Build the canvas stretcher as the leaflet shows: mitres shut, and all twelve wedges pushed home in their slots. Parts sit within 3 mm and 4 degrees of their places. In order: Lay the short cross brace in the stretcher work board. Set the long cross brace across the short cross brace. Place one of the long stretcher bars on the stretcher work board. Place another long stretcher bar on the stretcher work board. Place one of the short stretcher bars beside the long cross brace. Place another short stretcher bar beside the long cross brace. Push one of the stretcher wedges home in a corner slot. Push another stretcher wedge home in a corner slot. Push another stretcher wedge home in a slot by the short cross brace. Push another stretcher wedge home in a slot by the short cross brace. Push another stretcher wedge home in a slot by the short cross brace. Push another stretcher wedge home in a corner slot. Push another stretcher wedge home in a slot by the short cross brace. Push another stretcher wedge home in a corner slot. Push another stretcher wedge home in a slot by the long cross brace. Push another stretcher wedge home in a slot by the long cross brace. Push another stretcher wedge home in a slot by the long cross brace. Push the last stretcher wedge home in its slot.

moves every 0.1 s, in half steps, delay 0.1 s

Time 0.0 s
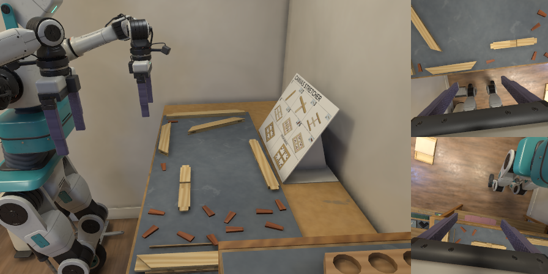C526 R410589427500600500493500600128e361540373 L443600507500600500507500400128e415538576

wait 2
R500500498
R501502496502504500500
R503504496502506500500e496506497
R503506494504506499500e490506498
R503506492504508499500
R503508492504510499500e491518494
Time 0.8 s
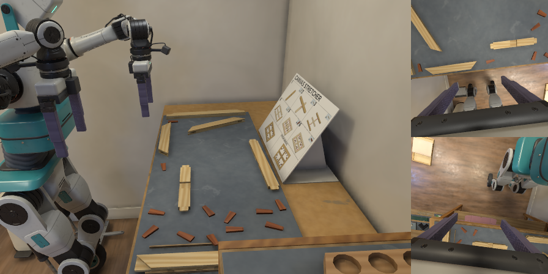C526 R410590426500600502497498600128e359542372 L444600507500600500507500400128e415538576

R505510493506512501500e493518495
R507512493508512501500e491520494
R507514495508510499500e491524494
R507516497508512499500e493526495
R508518499510512502500e501530496
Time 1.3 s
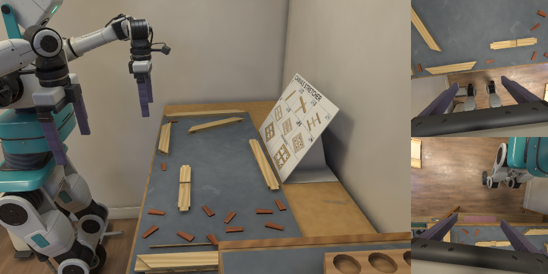C526 R412593424501600509507491599128e357548371 L444600507500600500507500400128e415539576

R512520502510510502500e503530496
R513520506510510502500e507532497
R514520511508508501500e511534496
R516522515508506501500e516532499
R517522517508506501500e518532501
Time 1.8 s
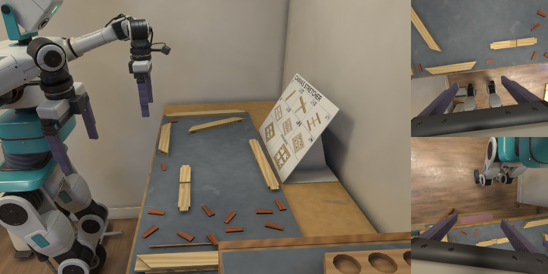C526 R415599425501598518517482597128e358557370 L444600507500600500507500400128e415538576

R518522522506504503500e524526502 Le498500500
R518520524506502503500
R523520531e539522507
R523520531502500502500e543514508
R520516526500498502500e537504509
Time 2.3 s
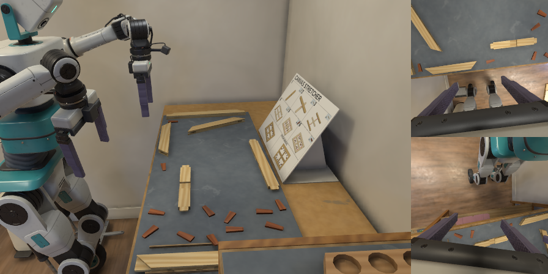C526 R420604431499597524521477595128e366564371 L443600507500600500507500400128e415538576

R520512522496498501500e537500509
R518512522494498501500e537496511 Le500500500
R519510520494498499500e535490510
R517508515492498499500e533486510
R516506511490498500500e530482512 Le500500502
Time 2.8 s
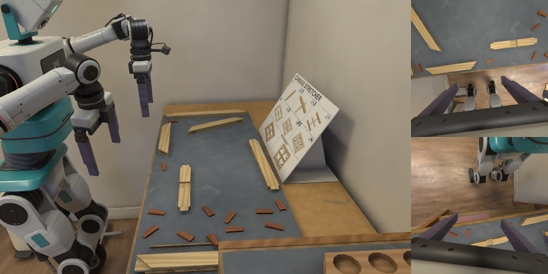C526 R426608438497598520519481596128e376564374 L444600507500600500507500400128e415538576

R517506507490498498500e526480511 Le500498500
R516504503490500498500e520478512
R514502501490500498500e519480510
R514500499488500498500e519480510
R513500496488500498500e517480509
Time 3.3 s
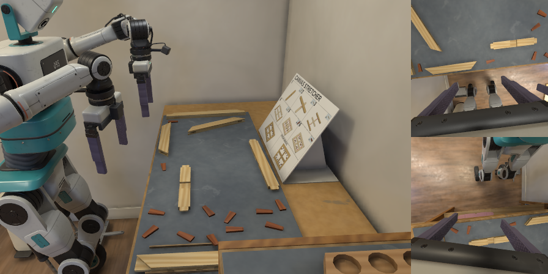C526 R430609439498599510518491598128e384559377 L444600507500600500507500400128e415538576

R511500496490500498500e511482506
R507500495492500497500e507486505
R507498495494502497500e502484502
R505498497496502499500
R502500498498500500500
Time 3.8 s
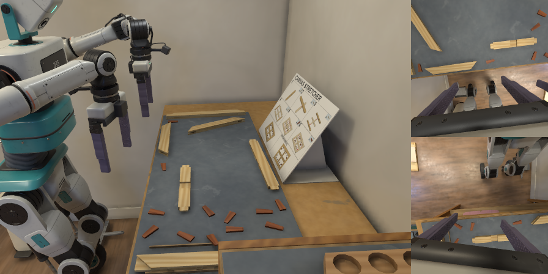C526 R433609438500600501519499598128e387554379 L443600507500600500507500400128e415538576

hold
R500500500
hold
hold
B502500501
B510500506
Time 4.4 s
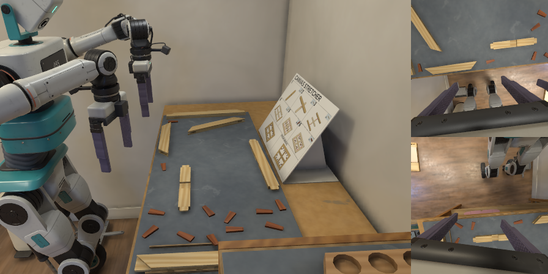C526 R433609438500600500519500598128e387553379 L444600507500600500507500400128e415538576

B523500514
B537501523
B548501529
L504502503 B556502533
R502500500 B558502535
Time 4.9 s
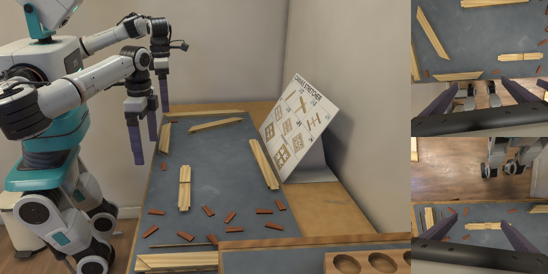C526 R457609448500600500511500599128e411553384 L461600517500600500515500401128e425538583

B557502535
R500500502 B551501532
B542501526
B531501519
R496498497 L496498497 B517501510
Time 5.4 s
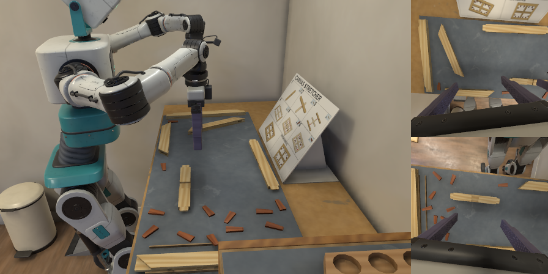C526 R491610467500600500499500600128e455553399 L488600537500600500527500404128e444538598

hold
hold
hold
hold
hold
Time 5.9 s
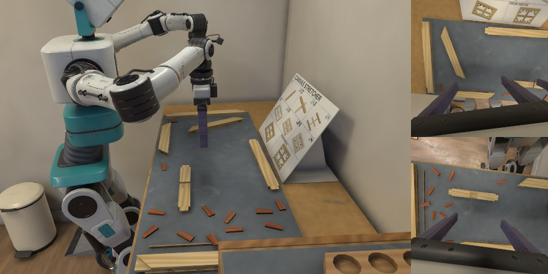C526 R493609468500600500498500600128e461553402 L489600538500600500527500404128e447538600

hold
hold
R497506495500508500460 L502500511
R494514491500520500460 L505500525
R488524486500532500460 L508500542
R484532479500546500500 L514500557
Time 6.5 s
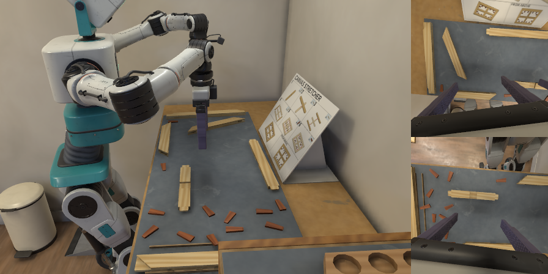C526 R493611468500600500505500600128e460554401 L490600541500600500528500404128e447538602

R479542472500558500460 L519500575
R477548469500568500460 L519500585
R476550467500572500466 L518500579
R474550467500572500500 L514500566e482498529
R474550467500572500500 L510500547
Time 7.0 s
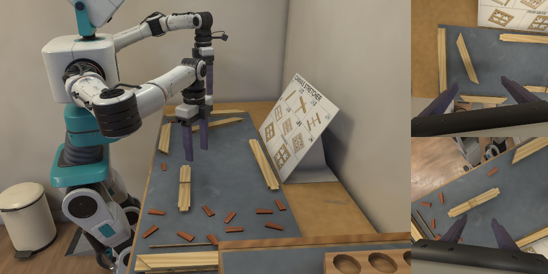C526 R487623460500600500559500581061e451559394 L495600561500600500528500404128e442541614

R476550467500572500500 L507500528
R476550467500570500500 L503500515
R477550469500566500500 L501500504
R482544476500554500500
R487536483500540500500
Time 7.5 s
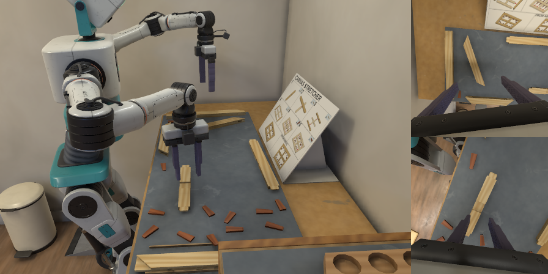C526 R480637451500600500597500525054e439562388 L496600568500600500528500404128e440541617

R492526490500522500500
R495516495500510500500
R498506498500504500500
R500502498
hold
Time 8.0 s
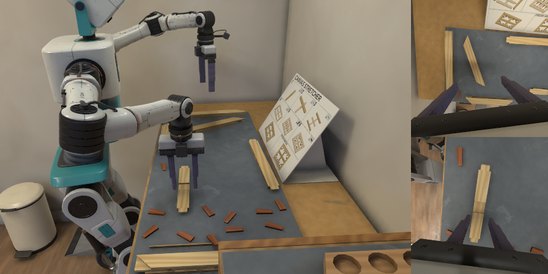C526 R478643448500600500600500504054e436563387 L496600568500600500528500404128e440541617

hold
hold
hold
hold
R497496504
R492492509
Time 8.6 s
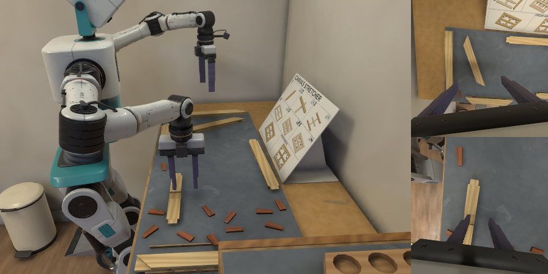C526 R478643448500600500600500504054e436563387 L496600568500600500528500404128e440541617

R483492515500502500500
R474494520
R472500521
R474504522
R481506515
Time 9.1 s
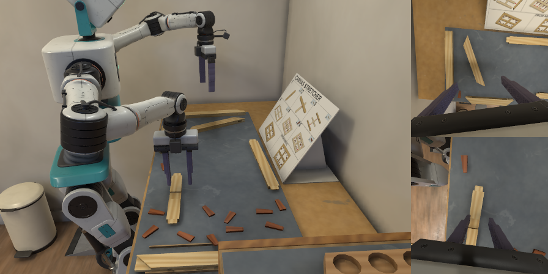C526 R473642452500600500600500503054e437563387 L496600568500600500528500404128e440541617

R490506508
R495504503
R498502502
hold
hold
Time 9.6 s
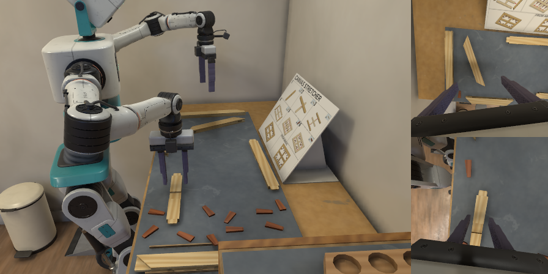C526 R470643455500600500600500504054e438563388 L496600568500600500528500404128e440541617

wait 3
R501496494500504500500
R503492486500510500500
R505490470500518500500
R509490453500528500500
R513492431500542500500e430502483
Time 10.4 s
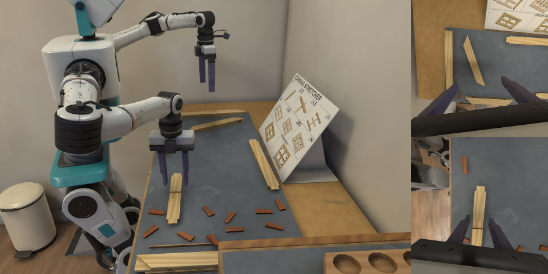C526 R471641450500600500600500493054e435563386 L496600568500600500528500404128e440541617

R514492415500554500500e422508484 Le500500500
R515494405500558500500
R516498403500560500500
R516500401498562500500
R518498400498562500500e459506501
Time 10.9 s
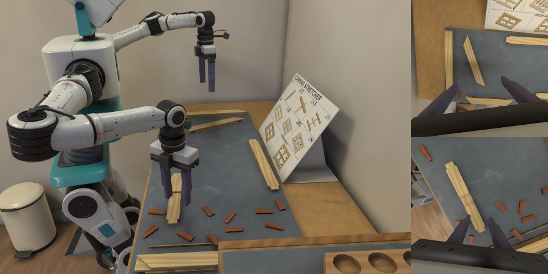C526 R475640425500600501582501443054e415564383 L496600568500600500528500404128e440541617

R516498399498562500500e465506500
R516498399498562500500e475506502
R516496401498560500500
R518496404498558500500
R516498415498552500500
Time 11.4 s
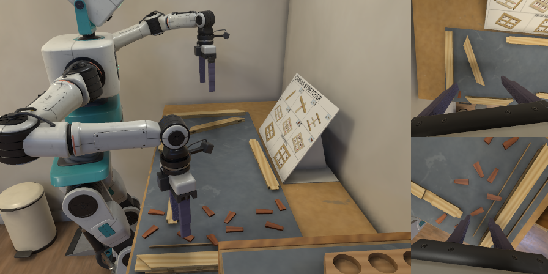C526 R479639397500600501535501406054e406565383 L496600568500600500527500404128e440540617

R515498432498542500500
R509500453498530500500e506504499
R505500470498518500500e500504500
R503498484498508500500e502506500
R501498494498504500500
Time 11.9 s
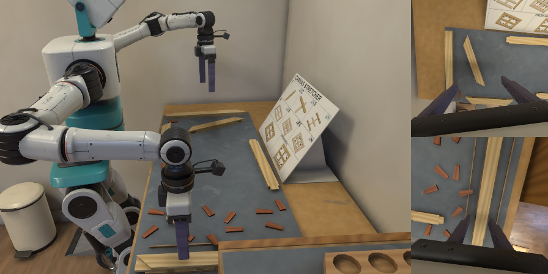C526 R482639383500600500504500400054e407565383 L496599568500600500528500404128e440541617

R500502498
hold
R500500500
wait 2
R500506500502500500500
R500514500
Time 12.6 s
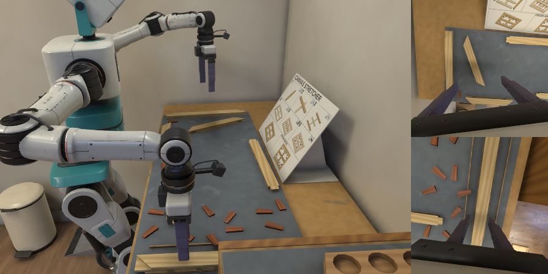C526 R482639382500600500503500400054e407565383 L496600568500600500528500404128e440541617

R500524500
R500528498
R500524498
R500518500
hold
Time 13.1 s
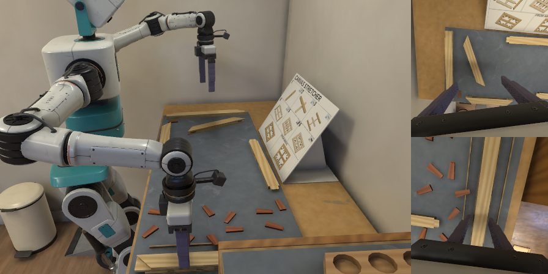C526 R482645382500600501503501400054e408565383 L496600568500600500528500404128e440541617

R500502500
hold
hold
R500500500502498500500
R500500500502498500460
R500500500500500500460
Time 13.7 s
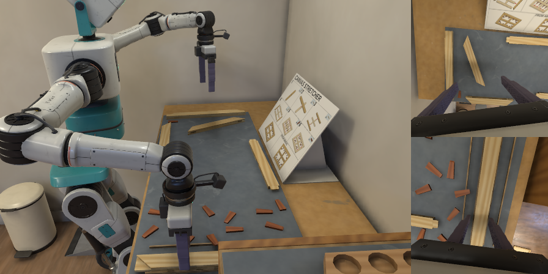C526 R482646382500600501504501400054e408565382 L496600568500600500528500404128e440541617

R500500500500500500460
hold
hold
R500500500500500500467
hold
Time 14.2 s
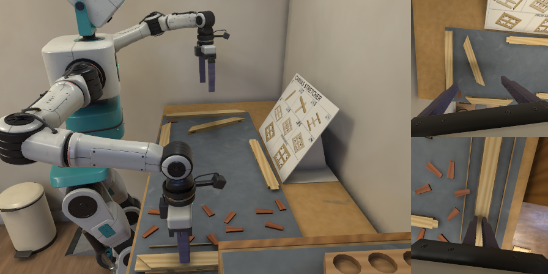C526 R482646382500600501504501400003e408565382 L496600568500600500528500404128e440541617

hold
R500498500
R500492502
R499484504
R501478514
R505476529
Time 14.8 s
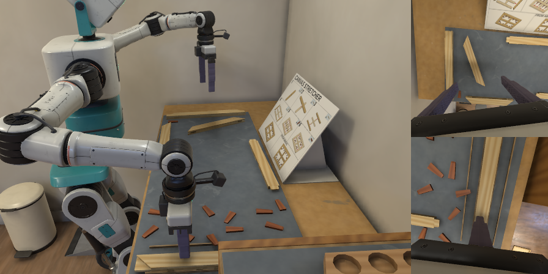C526 R482644382500600501504501400000e408565383 L496600568500600500528500404128e440541617

R505478552
R507484574e512504500
R510492591
R512496602
R511500608500500500500
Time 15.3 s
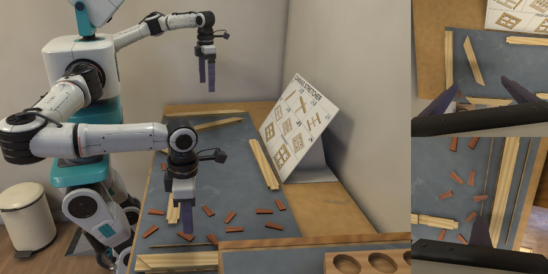C526 R484639399500600501504501400000e411565382 L496600568500600500528500404128e440541617

R511500608
R509500607
R509500607
R511500608
R511500606
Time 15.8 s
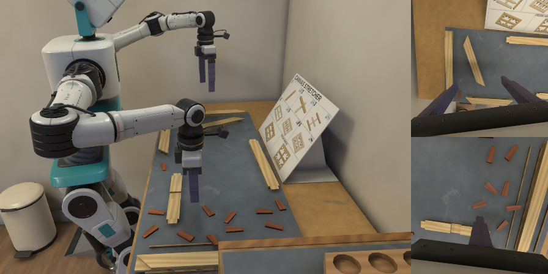C526 R487639429500600500504500400000e427563384 L496600568500600500528500404128e440541617

R511500606
R511500608e592490541 Le500500500
R511500608
R511498606
R509500605
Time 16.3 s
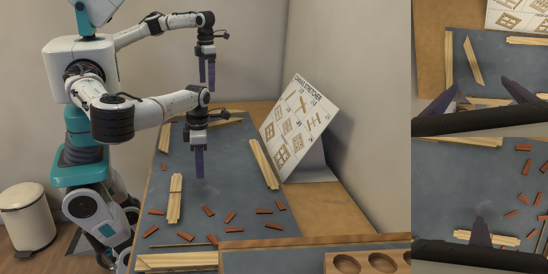C526 R490639459500600500504500400000e452561395 L496600568500600500528500404128e440541617

R511500608500500500500
R511500608
R511500606
R509506593e552496581
R508514579
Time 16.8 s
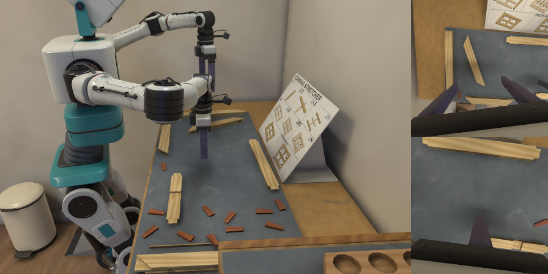C526 R493639489500600499504499400000e475561417 L496600568500600500528500404128e440541617

R506524558
R503534537
R503540519
R501540506
R500530500
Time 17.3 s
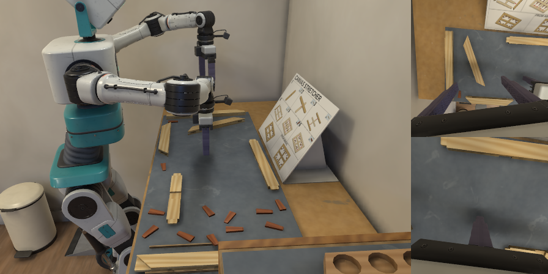C526 R495647503500600500504500400000e482563431 L496600568500600500528500404128e440541617

R500518498
R500508498
hold
R500502500
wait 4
R500492500500500500540
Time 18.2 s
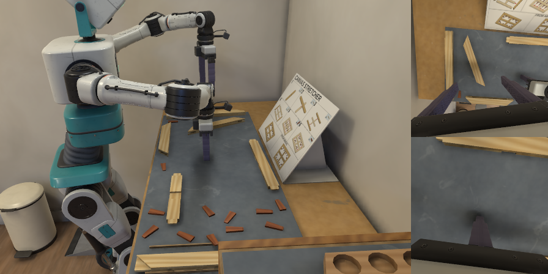C526 R495651503500600500504500400000e482566431 L496600568500600500528500404128e440541617

R500480500500500500540
R500464500500500500540
R500452500500500500540 L500500500
R500446500500500500540
R500448500500500500540
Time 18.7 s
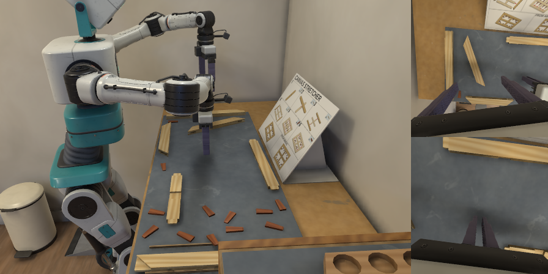C526 R495642503500600500504500400025e482563430 L496600568500600500528500404128e440541617

R500462500
R500476500
R500488500
R502494500
hold
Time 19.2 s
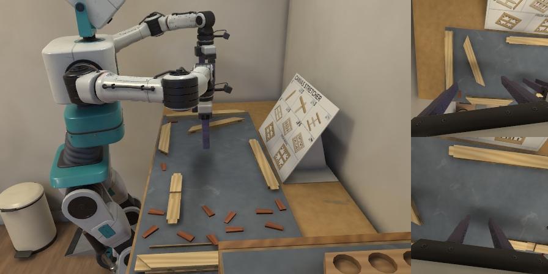C526 R495634503500600500504500400054e481559429 L496600568500600500528500404128e440541617

R500500500
hold
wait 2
R496502491500492500500
R489502480500482500500
R480504464500468500500e484496467
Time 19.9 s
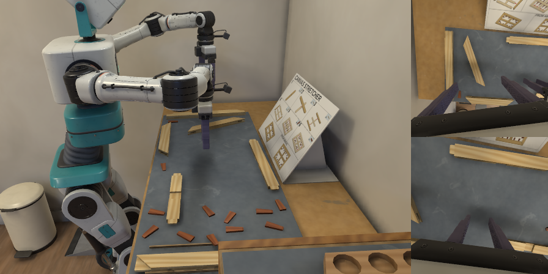C526 R494634502500600500509500400054e481559429 L496600568500600500528500404128e440541617

R475506449500454500500e475496451
R468508433500440500500
R463510424500430502500
R462510422500428502500
R460510421498428500500
